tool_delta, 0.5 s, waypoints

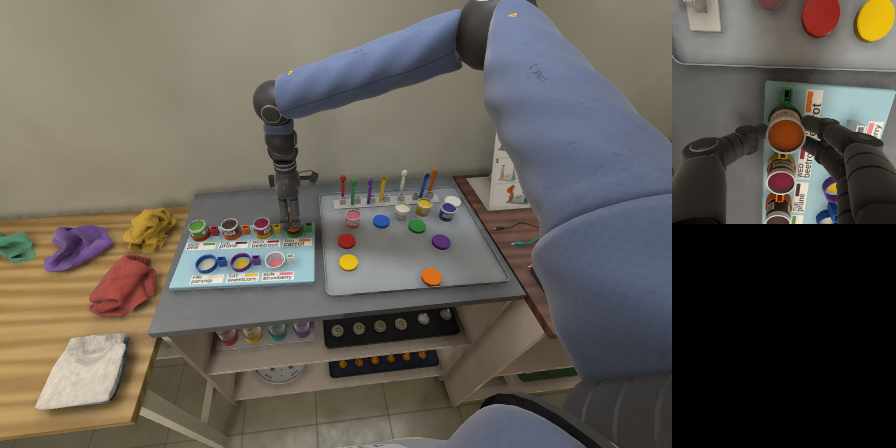R -134 634 639, 0 100 -1, 6 -1 -100, 41, tips 0 -31 177, 15 31 178, -15 32 178. Base. Head -15 46. Camera 720, 0 72 69, 100 0 0

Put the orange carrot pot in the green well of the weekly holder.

R500500520500500500485t500512496i500491498m500489498 B500500500
